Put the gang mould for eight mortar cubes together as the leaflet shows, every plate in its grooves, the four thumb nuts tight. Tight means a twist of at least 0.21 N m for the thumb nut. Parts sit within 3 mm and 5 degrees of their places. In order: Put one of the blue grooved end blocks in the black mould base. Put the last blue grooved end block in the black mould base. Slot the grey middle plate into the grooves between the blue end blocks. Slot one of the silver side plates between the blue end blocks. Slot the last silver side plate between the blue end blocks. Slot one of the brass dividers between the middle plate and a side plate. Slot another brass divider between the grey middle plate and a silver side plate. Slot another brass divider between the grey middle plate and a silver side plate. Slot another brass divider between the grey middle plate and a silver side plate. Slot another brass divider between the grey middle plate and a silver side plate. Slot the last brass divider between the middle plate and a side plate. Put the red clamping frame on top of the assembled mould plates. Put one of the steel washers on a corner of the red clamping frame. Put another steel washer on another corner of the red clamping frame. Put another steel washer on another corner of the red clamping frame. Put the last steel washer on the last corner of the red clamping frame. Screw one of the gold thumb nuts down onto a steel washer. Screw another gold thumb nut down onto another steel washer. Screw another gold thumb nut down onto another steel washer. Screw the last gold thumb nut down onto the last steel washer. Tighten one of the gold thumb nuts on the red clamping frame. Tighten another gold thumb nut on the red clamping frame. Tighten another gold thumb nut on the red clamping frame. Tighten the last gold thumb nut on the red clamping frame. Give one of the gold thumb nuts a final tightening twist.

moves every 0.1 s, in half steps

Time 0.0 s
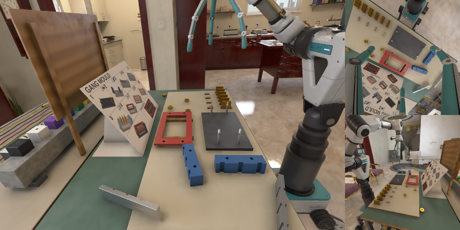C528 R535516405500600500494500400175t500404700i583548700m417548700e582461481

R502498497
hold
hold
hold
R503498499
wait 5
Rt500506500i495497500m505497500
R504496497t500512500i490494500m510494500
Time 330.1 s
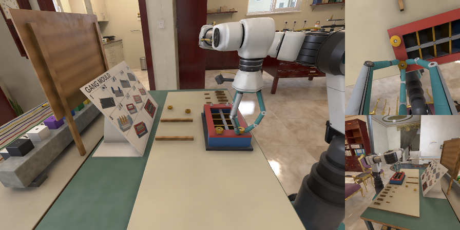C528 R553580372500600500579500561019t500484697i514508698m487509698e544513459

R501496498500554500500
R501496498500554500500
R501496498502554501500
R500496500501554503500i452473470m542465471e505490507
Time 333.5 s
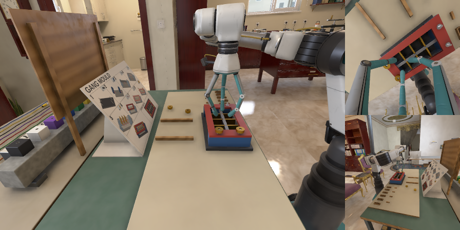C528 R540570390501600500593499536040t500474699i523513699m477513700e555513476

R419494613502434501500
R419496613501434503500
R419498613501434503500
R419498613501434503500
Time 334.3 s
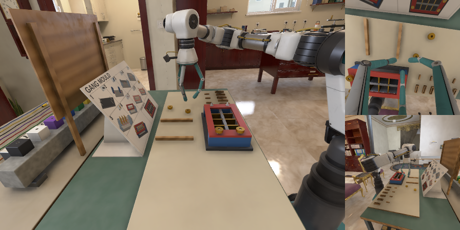C528 R512570429501600499543500590040t500474699i523513699m477513700e571518491

R419508613501434503500
R422524607501434503500
R426544599502436501500
R441562581503440502500
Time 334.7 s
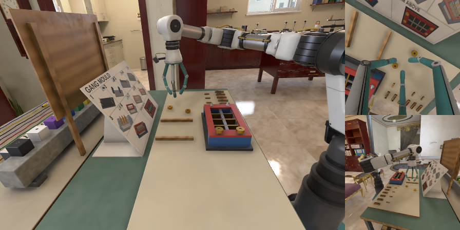C528 R498573448501600499506501600040t500474699i523513699m477513700e573519493

R458574559503448502500
R476572535501458503500
R490562517501470503500
R499542506501480503500
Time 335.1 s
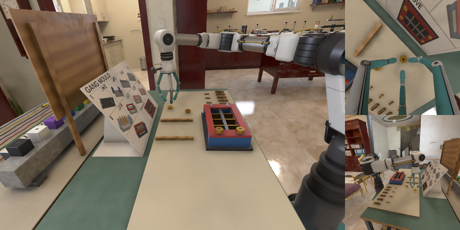C528 R492586456501600500480500598040t500474699i523513699m477513700e573523493

R500522500
hold
hold
hold
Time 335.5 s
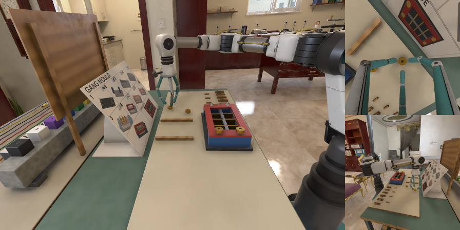C528 R492589456500600500476500597040t500474699i523513699m477513700e573524493

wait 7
R502506497
R500518496
R500524496
R499524497
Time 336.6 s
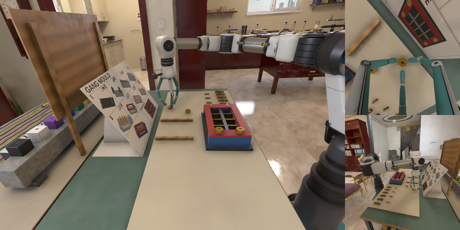C528 R492592456500600500476500597040t500474699i523513699m477513700e573525493

R501516498498500499500
hold
hold
hold
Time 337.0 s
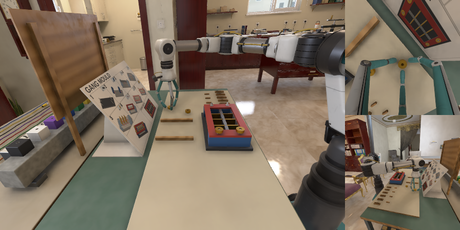C528 R491594456500600499476501597040t500474699i523513699m477513700e573525493

hold
R502498497502500501500t500504500i496498500m505497500
Rt500510500i491495500m510494500
Rt500511501i490494501m511494500
Rt500511501i490494501m510494500
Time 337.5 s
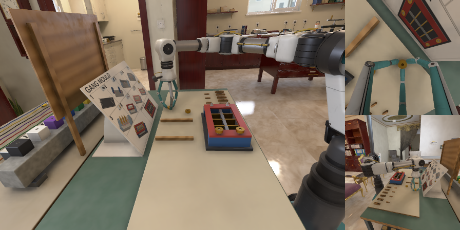C528 R491594456500600500476500597024t500482700i516510700m484509700e573525493

Rt500502499i496497498m505497498
Rt500510495i486492493m515491493
Rt500517492i477486488m524485488
Rt500520492i475486489m525485488
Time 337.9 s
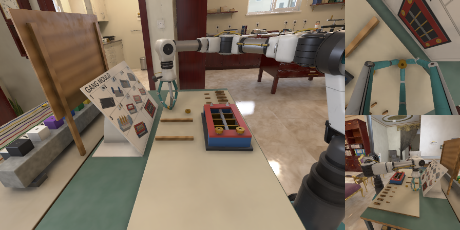C528 R491594456500600500476500597021t500483699i514509699m486508699e573525493

hold
hold
R503482499500494500500i477485489
R504462497500484500500m524484488
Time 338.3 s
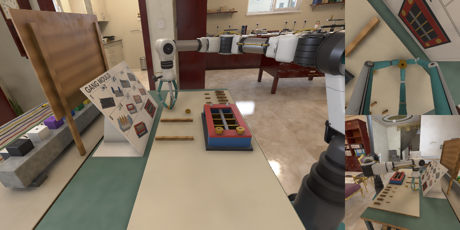C528 R491593456500600500474500597021t500483698i514509699m486509699e573525493

R511434492500460500500
R524414486500438500500e505472503
R547404474500418500500
R570408461500406500500
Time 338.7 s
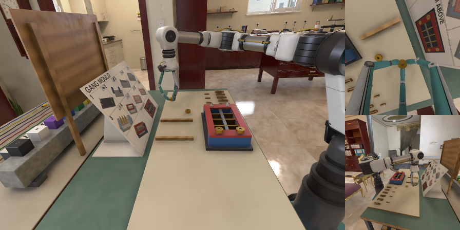C528 R496580453500600500441500581021t500483698i514509699m487509699e574521494

R594426447500398500500
R609448440501396498500
R619468434501394498500
R622484433501394498500
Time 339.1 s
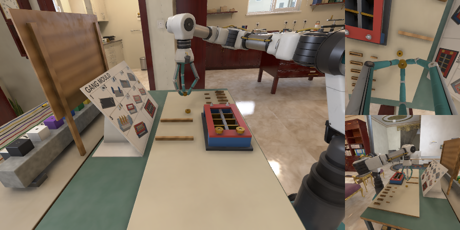C528 R513571443499600500405499533021t500483698i514509699m487509699e580520497

R623494431501396498500
R619500434499400497500e533502519
R607504441499408497500i477485489m523484489e525500512
R593506449499422497500
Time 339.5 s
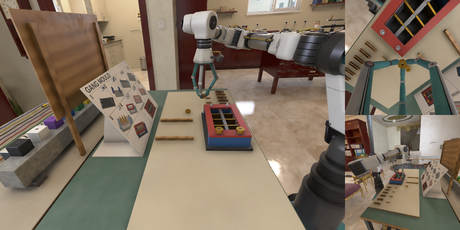C528 R532572433499600500403499476021t500483698i514509699m487508699e585520500

R571512459499440497500
R553514470499458497500
R530510483499476497500
hold
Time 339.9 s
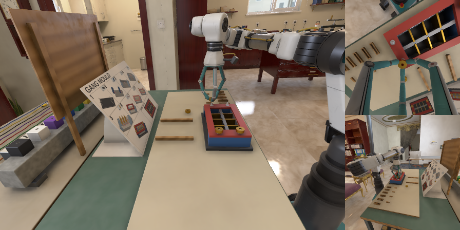C528 R540574428500600500411500454021t500483698i514509699m486508699e587520501

hold
hold
R502498497500500500500
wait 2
Rt500519493i478484489m523483489
hold
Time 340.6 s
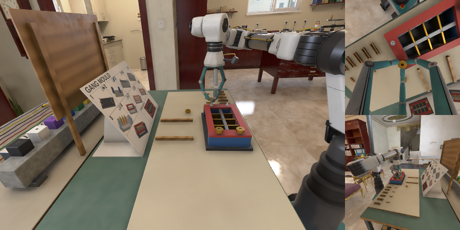C528 R541574428500600500412500453021t500483698i514508699m486508699e586521501

hold
hold
R501498498
R500500500
R500502500
